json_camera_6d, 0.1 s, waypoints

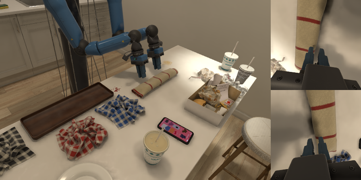R 40 -87 1033, 20 90 39, 70 15 -70, 16. L 142 -147 1124, 20 90 38, -71 -14 69, 15. Base. Camera 1560, 9 -77 -63
{"right": {"position": [0.040, -0.087, 1.033], "rotation": [0.683, -0.408, 0.606, 0.704, 0.145, -0.695], "gripper": 0.016}, "left": {"position": [0.142, -0.147, 1.124], "rotation": [-0.679, 0.411, -0.609, -0.706, -0.138, 0.694], "gripper": 0.015}, "base": [0.000, 0.000, 0.000]}

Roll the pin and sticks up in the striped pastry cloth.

{"right": {"position": [0.040, -0.087, 1.033], "rotation": [0.683, -0.406, 0.608, 0.706, 0.152, -0.692], "gripper": 0.013}, "left": {"position": [0.142, -0.147, 1.123], "rotation": [-0.679, 0.410, -0.609, -0.708, -0.147, 0.690], "gripper": 0.012}, "base": [0.000, 0.000, 0.000]}
